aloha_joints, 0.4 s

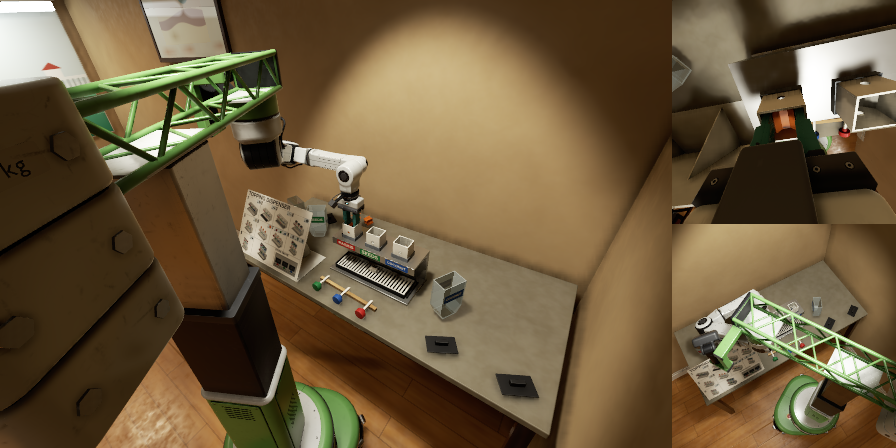R joints -14 69 106 127 -64 -90 -86, 498 -235 215, 0 0 -100, -50 -86 0, 32. Torso joints 595. Base. Camera -498 -367 890, 82 16 -55, 14 -99 -8
[-0.237, 1.210, 1.857, 2.217, -1.116, -1.573, -1.503, 0.34, 0.595, 0.000, 0.000, 0.000]

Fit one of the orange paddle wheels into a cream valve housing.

[-0.234, 1.209, 1.855, 2.219, -1.117, -1.576, -1.508, 0.29, 0.595, 0.000, 0.000, 0.000]
